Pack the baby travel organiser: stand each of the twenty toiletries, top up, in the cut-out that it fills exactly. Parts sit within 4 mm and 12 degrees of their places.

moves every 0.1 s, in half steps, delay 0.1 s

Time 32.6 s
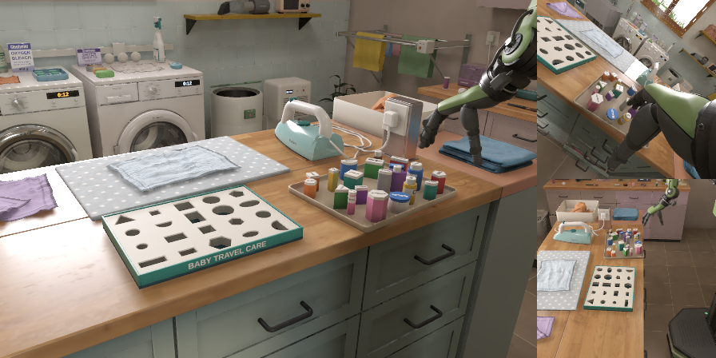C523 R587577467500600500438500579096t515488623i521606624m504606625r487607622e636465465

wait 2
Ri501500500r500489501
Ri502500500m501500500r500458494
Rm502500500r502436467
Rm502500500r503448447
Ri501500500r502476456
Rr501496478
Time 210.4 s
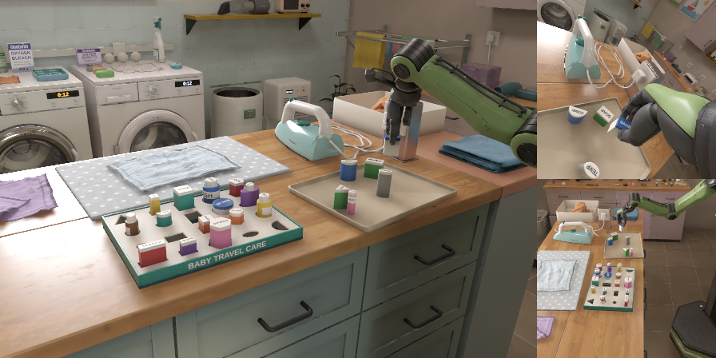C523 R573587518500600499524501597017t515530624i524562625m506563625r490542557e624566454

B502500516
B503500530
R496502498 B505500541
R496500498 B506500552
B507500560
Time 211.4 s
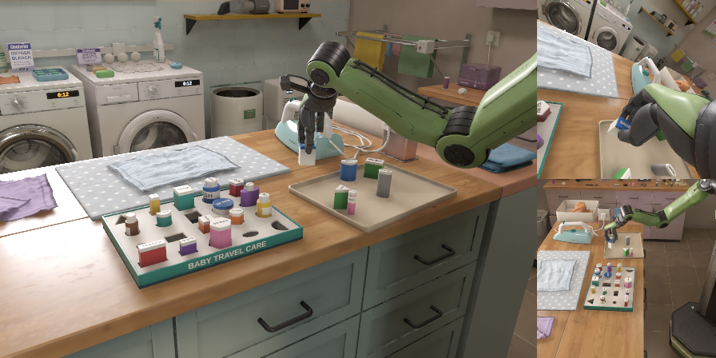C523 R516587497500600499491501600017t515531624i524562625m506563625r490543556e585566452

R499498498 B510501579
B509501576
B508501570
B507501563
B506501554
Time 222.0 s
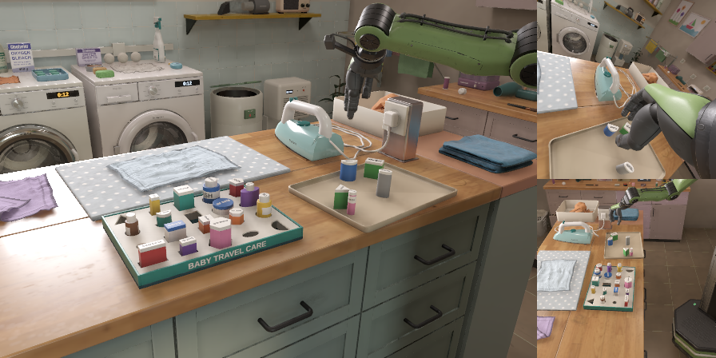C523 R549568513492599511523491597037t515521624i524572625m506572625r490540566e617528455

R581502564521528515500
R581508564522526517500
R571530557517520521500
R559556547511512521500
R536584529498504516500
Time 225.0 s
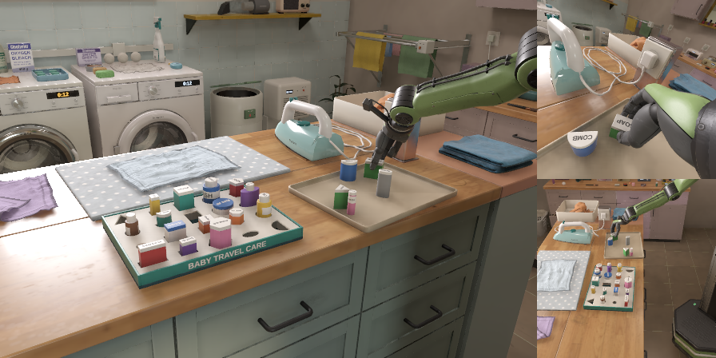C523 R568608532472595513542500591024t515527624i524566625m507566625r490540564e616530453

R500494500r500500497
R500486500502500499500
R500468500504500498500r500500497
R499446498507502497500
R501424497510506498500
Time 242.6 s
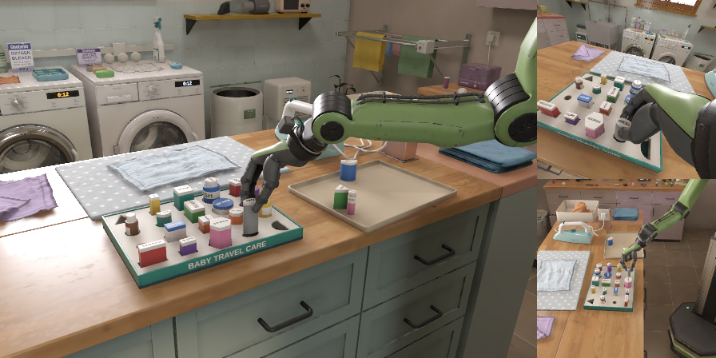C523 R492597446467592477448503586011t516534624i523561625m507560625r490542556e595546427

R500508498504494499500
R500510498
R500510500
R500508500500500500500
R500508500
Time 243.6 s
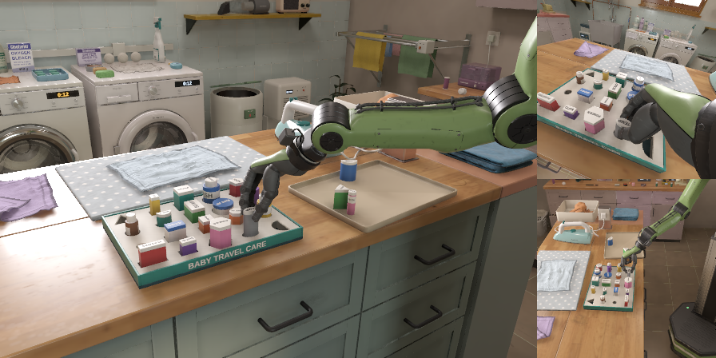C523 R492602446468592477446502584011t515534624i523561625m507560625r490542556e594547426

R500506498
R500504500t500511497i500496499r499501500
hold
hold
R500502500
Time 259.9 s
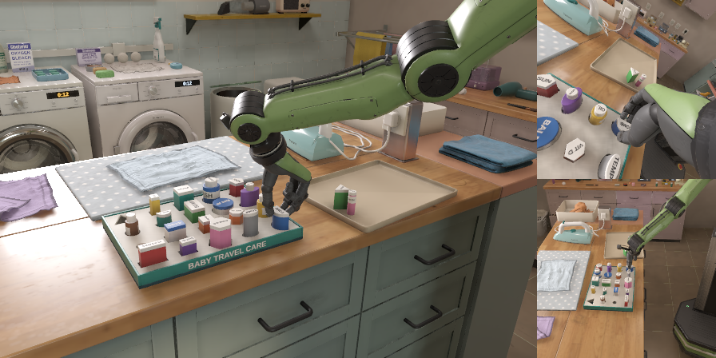C523 R505603454486599504584510554024t514527625i524566625m507566626r490543556e557528420

R564476525516480497500t500493499i500507500m500508499r500499505
R588486529518472497500r500499505
R599496520516470497500t501495500i500506500m500505500r500499505
R590498507512472497500r500499505
R566500499508478497500
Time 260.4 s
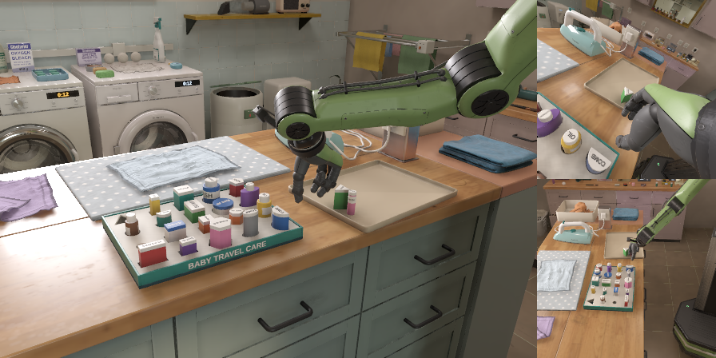C523 R522598461485598515572500569039t515519624i524573625m507574625r490541562e582537431

R542500497504484498500
R518502495
hold
hold
R500500500
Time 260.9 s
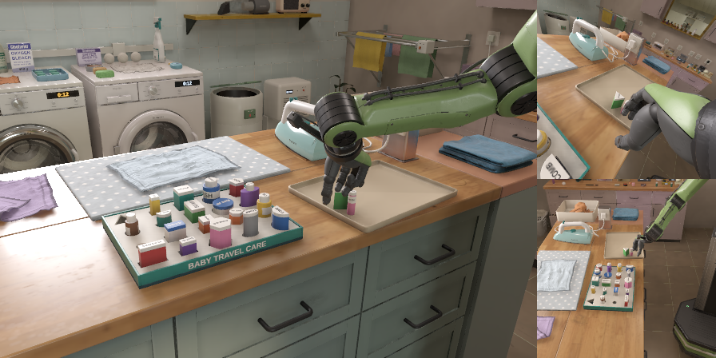C523 R532598460485597517563496577040t515519625i524574625m507575625r490540566e595537435

B501500499
B507500490
B518500474
R498500500 B530499457
B540498445
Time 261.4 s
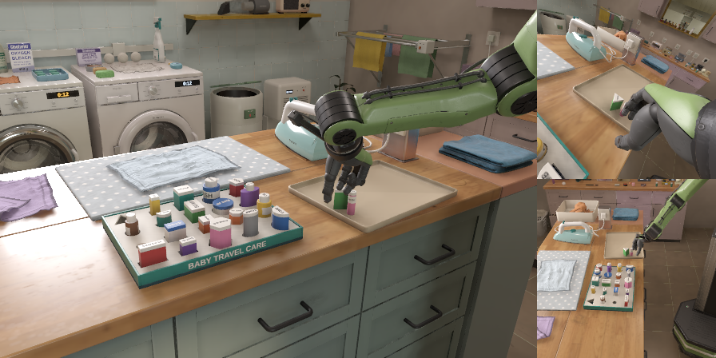C523 R533598463485597518566497575040t515519625i524574625m507575625r490540566e595537436

B545498437
R498502502 B546497436
B543498439
B536498450
B525499466
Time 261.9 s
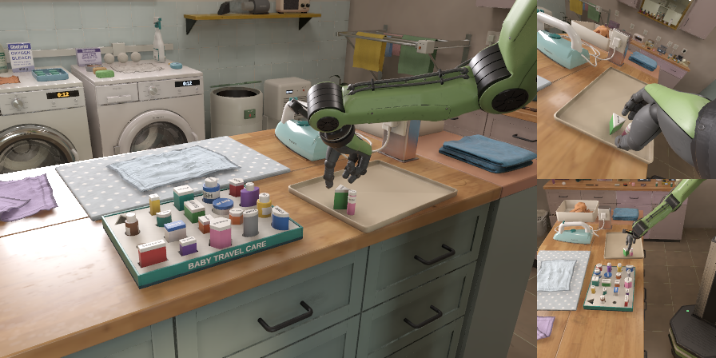C523 R538598480490597521581496559040t515519625i524574625m507575625r490540566e593537440

R502498498 B512500483
hold
R503496497
hold
hold
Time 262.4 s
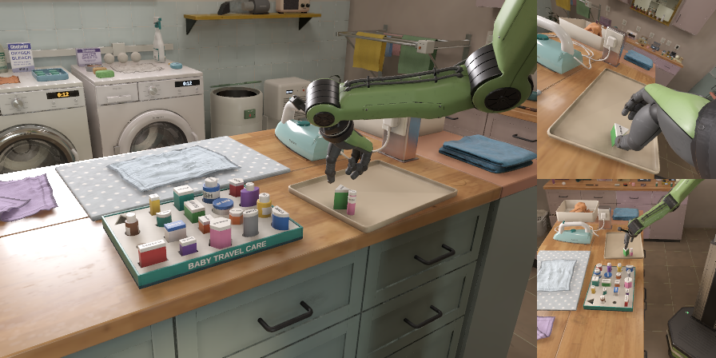C523 R539598485491597521584496554040t515519625i524574625m507575625r490540566e591537442

hold
hold
hold
hold
R500510500498500500500
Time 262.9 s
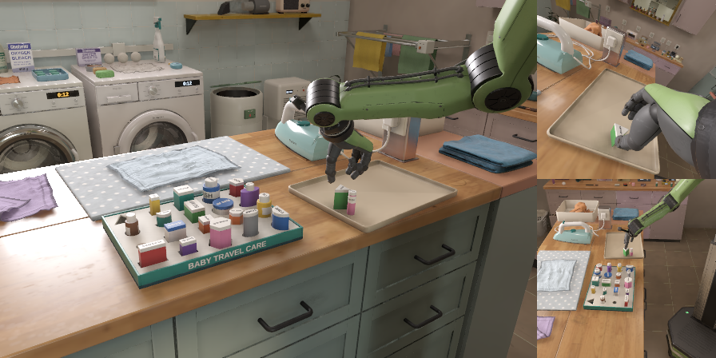C523 R539598485491597521584496554040t515519625i524574625m507575625r490540566e592537442

R498522500496500501500
R498532500497500503500
R498536500497500503500
R500530500497500503500
R500520500t500505500i500496500m500495500
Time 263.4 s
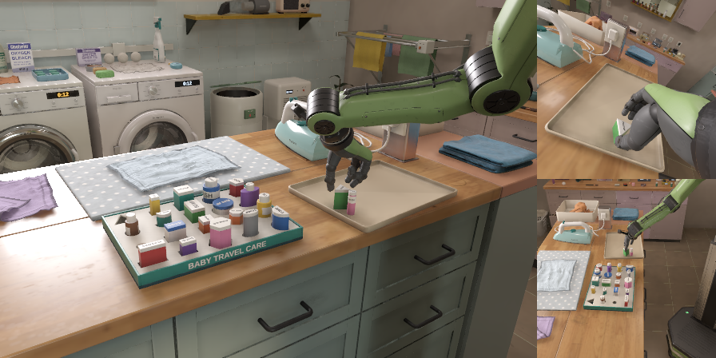C523 R539604485490598518585499553040t515519625i524574625m507575625r490540566e590538440

R498510500498500500500t500506500
R498504500t500506500i500496500m500494500
R500502498t500505500i500496500m500494500
R501502498t500505500i500496500m500494500
Rt500500499i500496500m500500499
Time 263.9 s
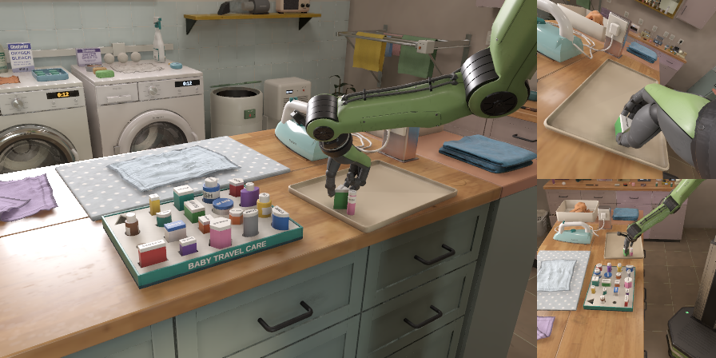C523 R539607485489598517585500553030t515525625i524570625m507569626r490540566e589539439

R500502500t500504499i499500500m500498499
Rt500509498i499498499m499496498r500500498
Rt501514497i499497499m499494498r500500497
Rt501512497i500496499
Ri500495499m500493498r500500497
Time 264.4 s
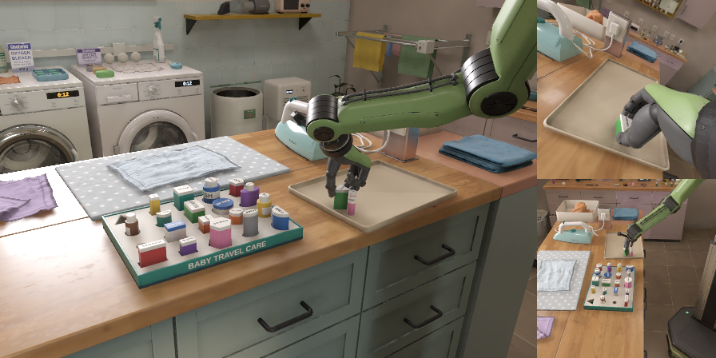C523 R539607485489598517584500553028t515526624i523569625m506568625r490540564e589539439

R500494500r500500497
R500482500502500500500t500511498
R500460500505500497500r500500497
R500434498507500496500
R495420503509498494500
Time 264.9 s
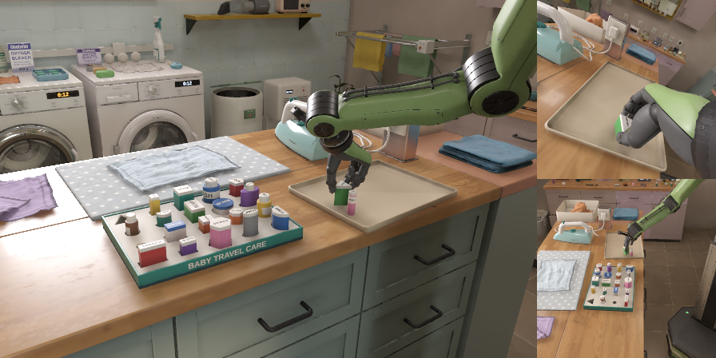C523 R539603485490598519584498553027t515526624i524568625m506568625r490540560e590538440

R489420513507496494500r500501498
R483440523505494495500
R480470528501492498500
R483492523m500494498r500501498
hold
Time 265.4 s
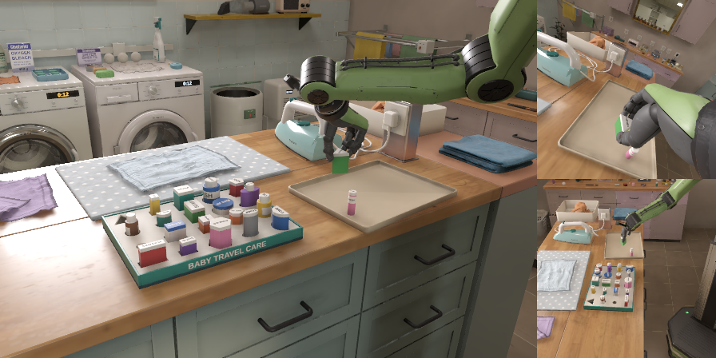C523 R536587489493597523582492557027t515526624i524568625m506568625r490541557e590534446

R499498502
hold
hold
B503500504
B513500515
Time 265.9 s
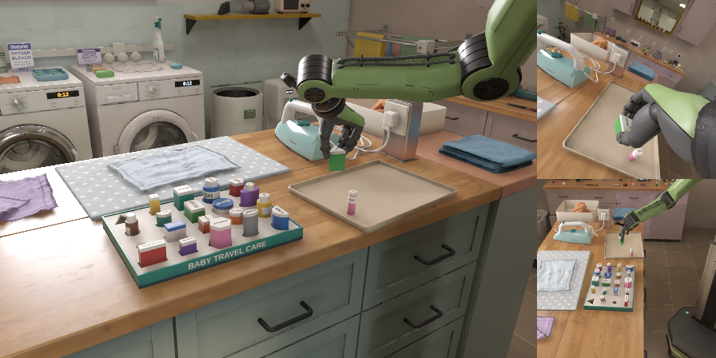C523 R535587491493597523582492557027t515526624i524568625m507568625r490542556e589534446

B528501531
R489502498 B542502547
R483504497500498498500 B552503558
B559503565
B561503567
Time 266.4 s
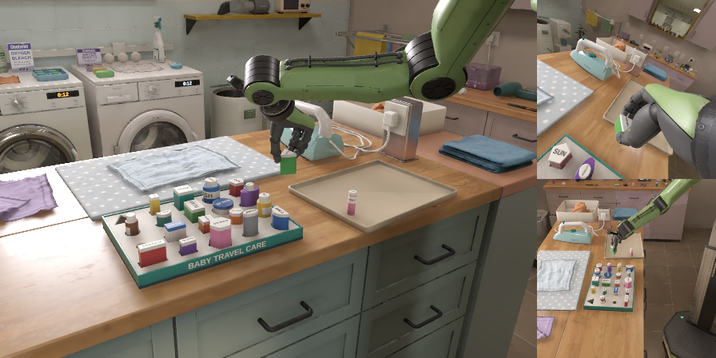C523 R501587482489597522573493568027t515526624i524568625m507568625r490542556e560534445

R504496498 B560503566
B555503562
B545502551
B533502538
B519501522
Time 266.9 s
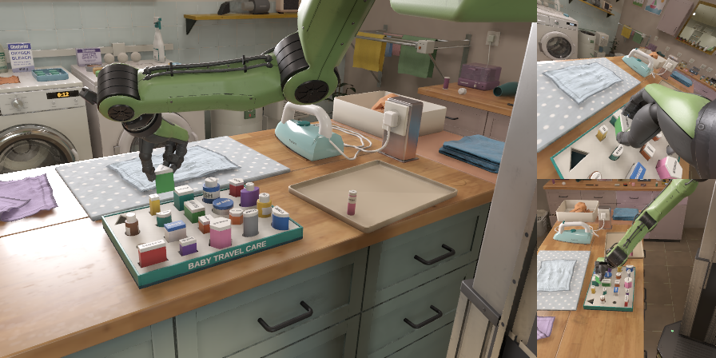C523 R443587456486597519555492583027t515526624i524568625m507568625r490542556e510534434

R510498503
R512498504
hold
hold
hold
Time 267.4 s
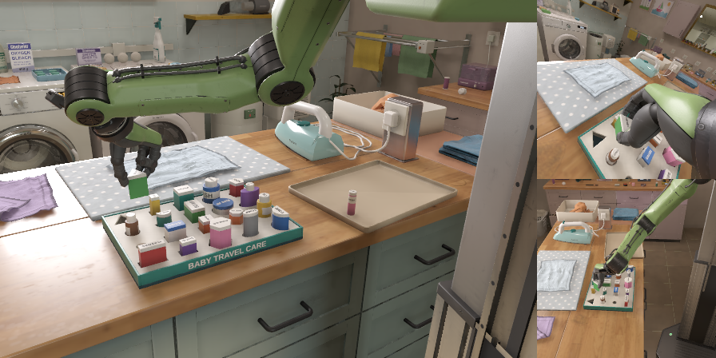C523 R436587451484597518552492585027t515526624i524568625m507568625r490542556e502534431

hold
hold
hold
R493498507500498500500
R478502513498494500500
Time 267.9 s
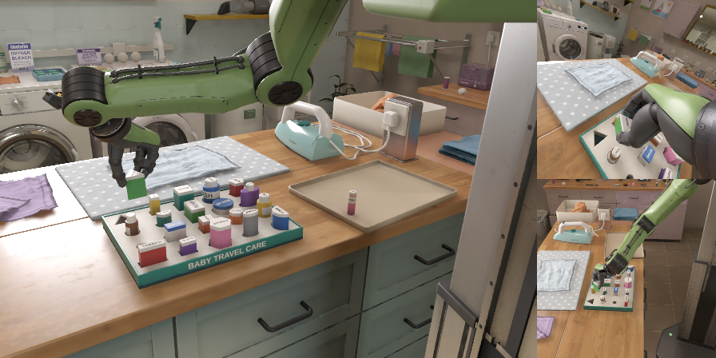C523 R435587451484597518552492585027t515526624i524568625m507568625r490542556e502534431

R460512522496492499500
R455526527494490499500
R470546522492492501500
R488560510491496503500
R500552502493500503500
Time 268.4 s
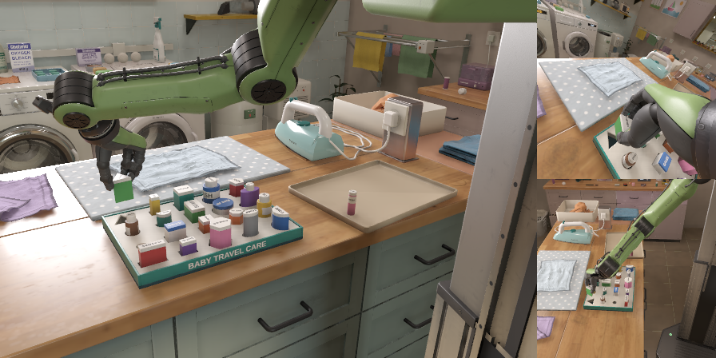C523 R427592456484598513546496588027t515526624i524568625m507568625r490542556e496533429

R500532498496500501500
R500516498
R500508500
R502504500500500500500
hold
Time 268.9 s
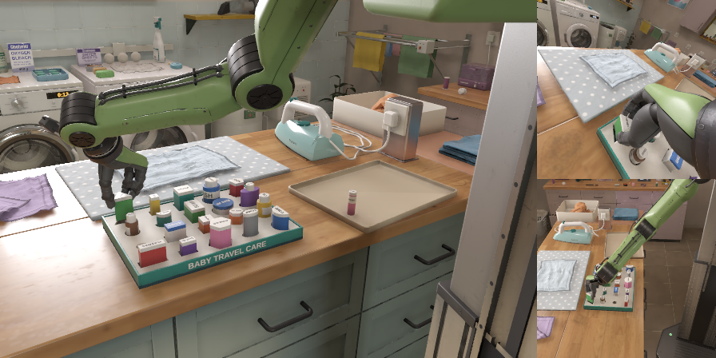C523 R427601456483598509546500589027t515526624i524568625m507568625r490542556e495534426

hold
Rt502511497r500501500
hold
R498500498
R498502498
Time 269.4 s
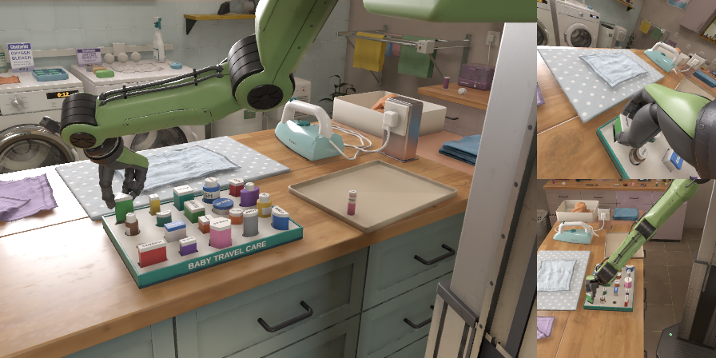C523 R427601456483598509546500589027t516526624i524568625m507568625r490543556e495535426

R498506500500500502500
R500510500
R500510500498500500500
R500510500
R500510500
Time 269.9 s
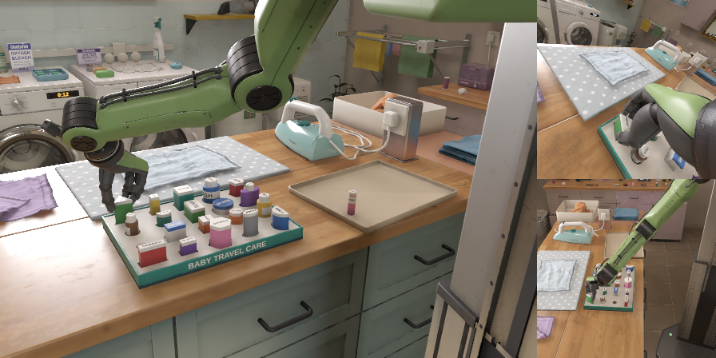C523 R427603456482598508546501589027t516526624i524568625m507568625r490543556e495535425

R500510500
R500510500500500502500
R500510500t500511498
R500510500498500500500
R500508500
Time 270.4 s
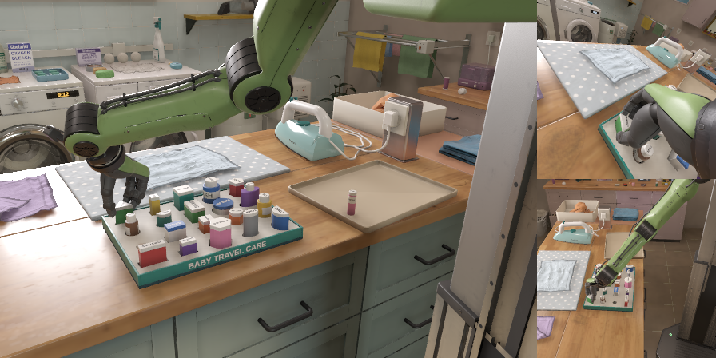C523 R427606456482598507546502589027t516526624i524568625m507568625r490543556e494535425

hold
hold
Rt500509498i499496499m499495499
hold
Rt500507498i500497499m500496499
Rt500502500i500499500m500499500
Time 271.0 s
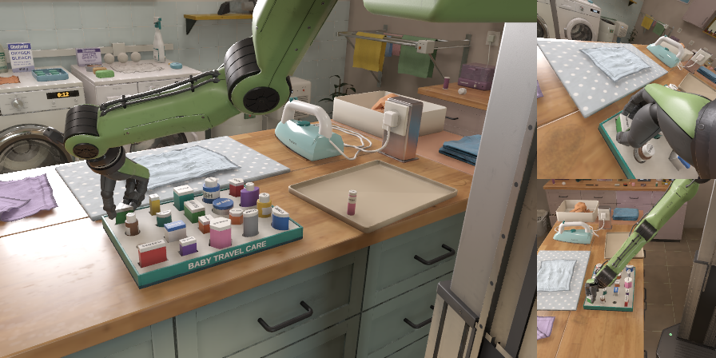C523 R427607456482598506546503589027t516526624i523568625m506568626r490543556e494535424

Rt500499500i500501500m501501500
R500498500t500498500i500502500m500502500
R500496500t500497500i500504500m500504500
R500486500502500500500t500496500i500505500m500505500
R502476500504500501500i500502500r500499502
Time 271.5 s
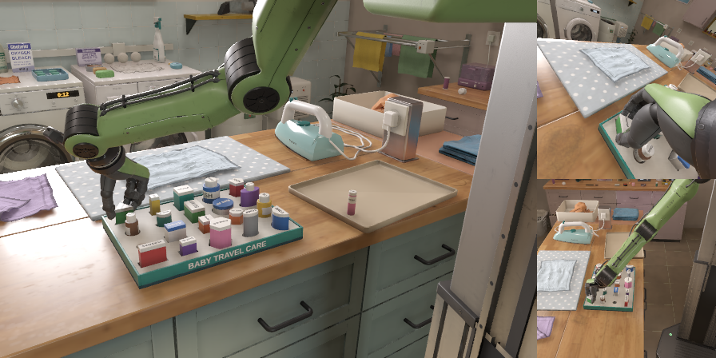C523 R427606456482598507546502589032t516523625i524570625m507570626r490543556e494535424

R513460510510498502500i500501500r500499505
R531450521514494502500t499506500i500497501m500494500r500497510
R561460538520486503500i500496501
R586478546521478505500i500495500
R601492538517468507500i500497499m500498499
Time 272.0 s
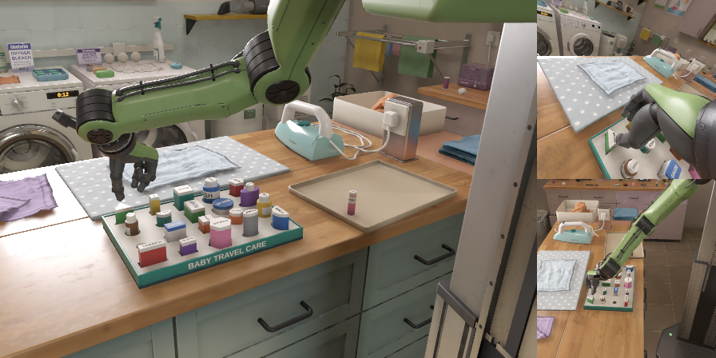C523 R433597461480597516542494591031t515524625i524571626m507569626r490540564e504533433

R606498521509464505500t501507499i500496499m499496499r500500499
R608502497500462500500t500503499i500498499m500498499r500501500
R605502478495464495500t501506498i500496499m500497499r500500499
R596502466489470492500t500498500i500500501m500501500r500500501
R583502462487476490500t500497501i500500501
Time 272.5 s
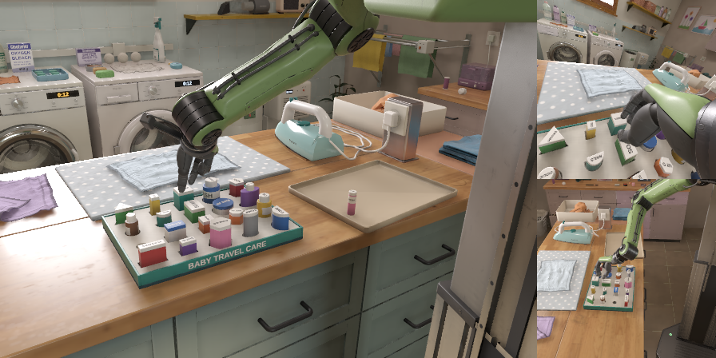C523 R460595464472595514512489599020t515531624i524566624m506565625r490540565e530514452

R560502469489484492500
R538502478493490495500
R520502489
R509504495498498498500
hold
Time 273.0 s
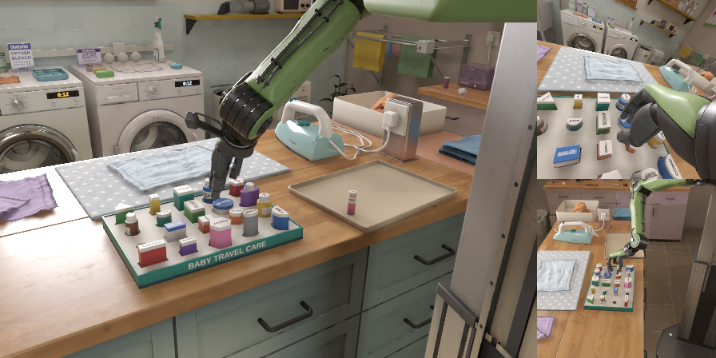C523 R474595457476597503498497600023t515528625i524566626m506566625r490540566e535503458

hold
R500500500
hold
B496500498
B486500492
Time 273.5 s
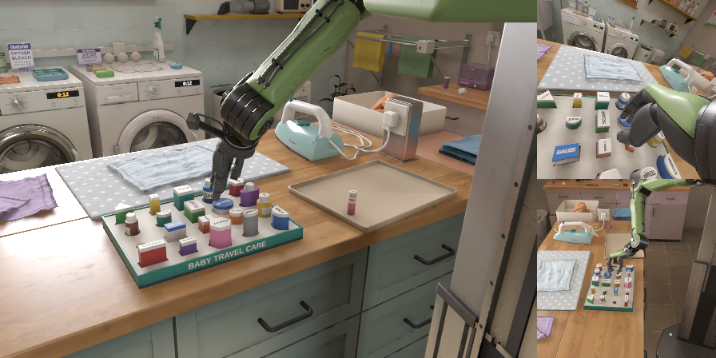C523 R475596457477597503498497600023t515528625i524566626m506566625r490540566e536503458

B472500485
B457500481
B447500477
B440501471
R504498500 B439501469
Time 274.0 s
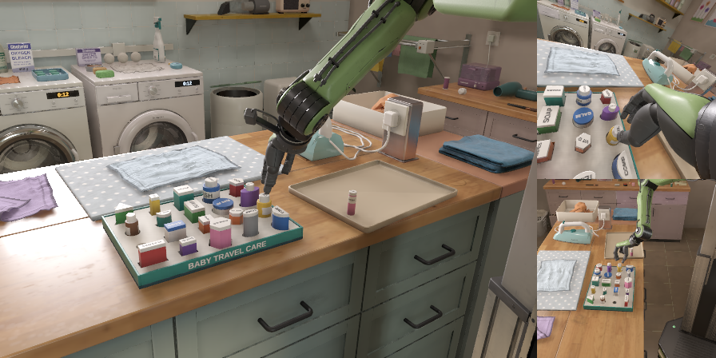C523 R504596468477597505506497600023t515528625i524566626m506566625r490540566e560503462

B442500471
B450500474
B461500478
B475499485
R492500496 B489499495
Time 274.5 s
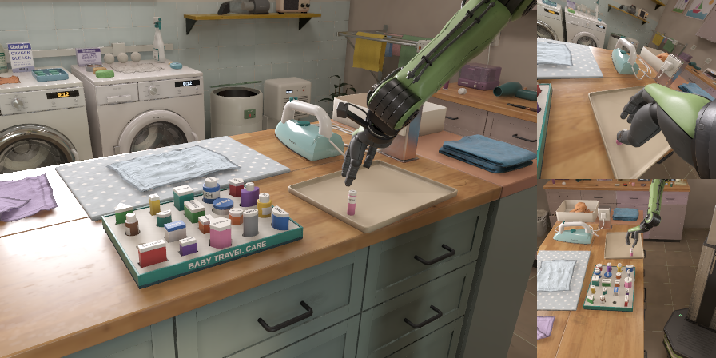C523 R544596478477597507517497599023t515528625i524566626m506566625r490540566e601503467

hold
hold
hold
hold
hold
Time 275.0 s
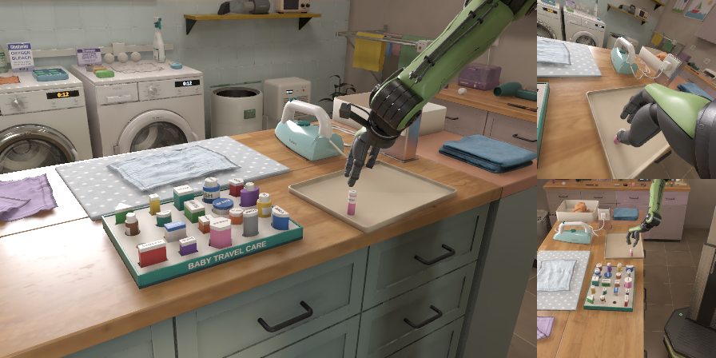C523 R543596477478597507517497599023t515528625i524566626m506566625r490540566e604503467

hold
hold
R496500500
hold
hold
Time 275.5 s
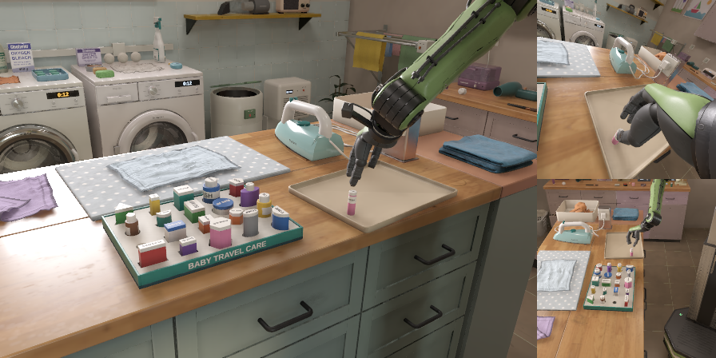C523 R544596478478597507517497598023t515528625i524566626m506566625r490540566e604503467

R504510500498502500500 B500500500
R504524500498502498500
R502534500496502496500
R500538500496502496500
R498532500496502498500
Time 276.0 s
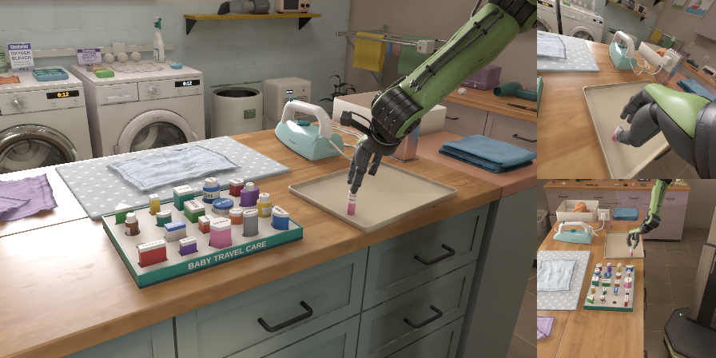C523 R545601478479598505518499598023t515528625i524566626m506566625r490540566e606507464

R498520500t500505500i500495500m500497501
R500510500t500506500m500496501
R500506500500500500500t500506500i500494500m500495500
Rt500505500i500494500m500494500
R500502500500500500500t500505500i500494500m500494500
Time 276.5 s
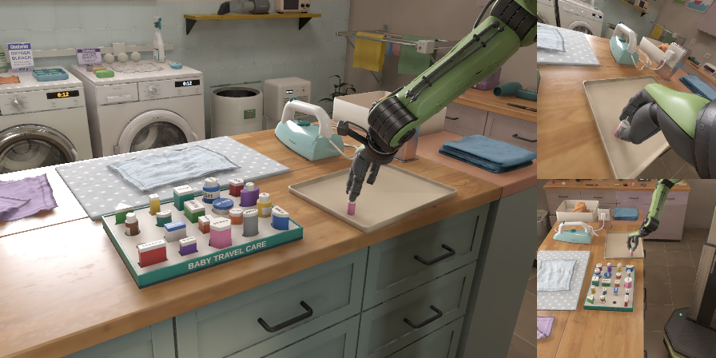C523 R545606478480598503519500598013t515533625i524561626m506562625r490540566e607512460

Rt500500499i500499500m500495500
Rt500505498i499497499m500499499
Rt501510497i499496498m500498498r500500498
Rt501513497i499495498m500497498r500500497
R500498500t501510497i499496498m500497498
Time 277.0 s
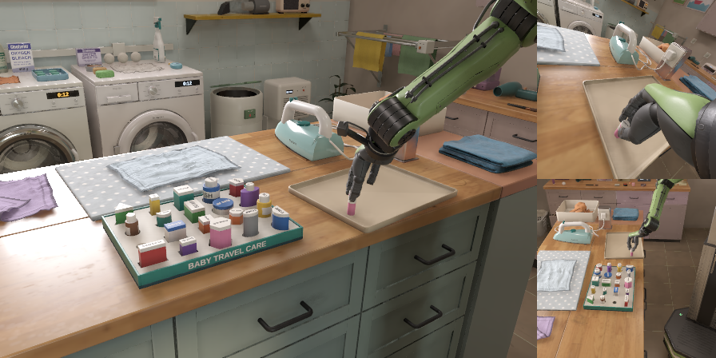C523 R545606478480598503519500598010t515534624i524559626m506559625r490540564e607513460

R500488500502500500500r500500497
R500472500504498502500i499495498m500496498r500500497
R500450498506498504500
R496430500508496506500r500500497
R476422505512490507500
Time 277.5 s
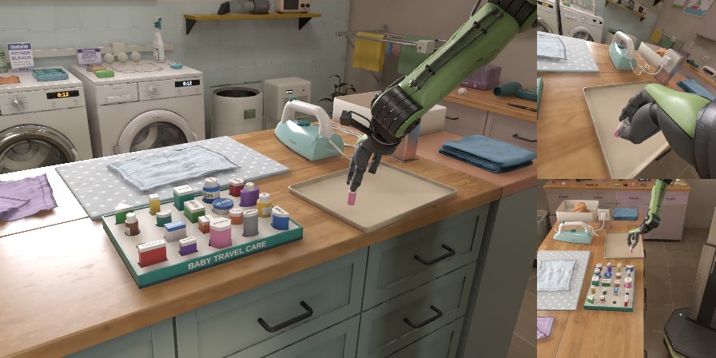C523 R545598478478597507518497598010t515535624i524559625m506560625r490540561e606507464

R452428508514484505500t501510497i499494498m499495498r500501497
R420454509514482499500t501511497
R400480506510480494500r500501498
R390494497506480492500m500495498r500501498
R389496485502478490500i498493498
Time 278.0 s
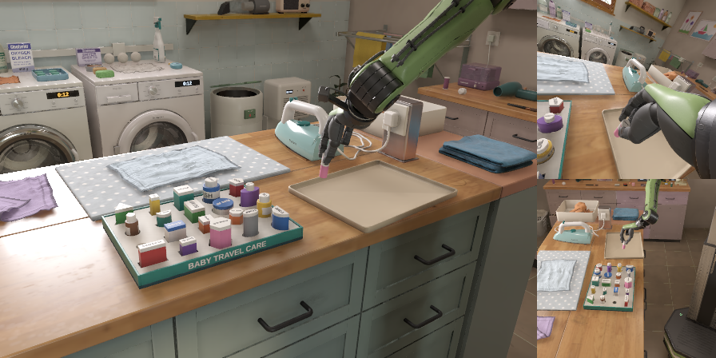C523 R527586480477596513503487599009t515535624i524559625m506559625r490541557e596500470

R391498473499476488500
R390498465496476490500r499501500
R394498458494476492500
R398498454494474492500
R400498450492472494500
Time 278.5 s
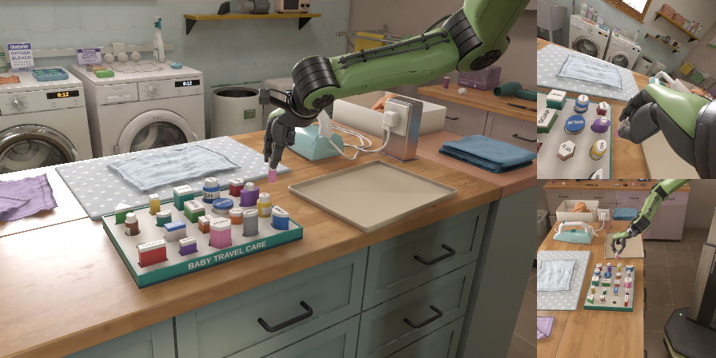C523 R499585471484598506481491598009t515535624i524559626m506559625r489543556e585524458

R402500446492472496500
R403500442492470498500
R405498440492470498500
R407498438494470500500
R409500436494470500500
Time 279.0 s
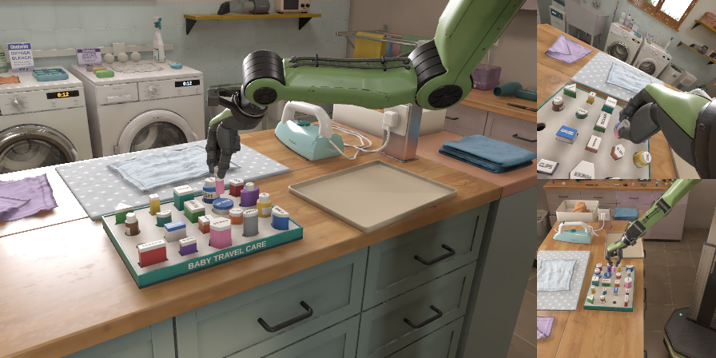C523 R473585456487599495456499590009t515535624i524559626m506559625r489543556e567537443

R411502436494468502500
R411504434496468504500
R413510432496468504500
R419520433498470504500
R442544450498476504500
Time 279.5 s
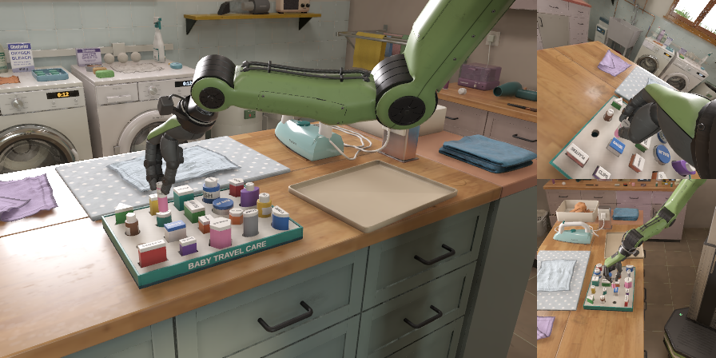C523 R450587438488598488432501573009t515535624i524559626m506559625r489543556e549541427

R465560471496486502500
R487556489498494502500
R498536498498498502500
R502520500
R500508500500500500500
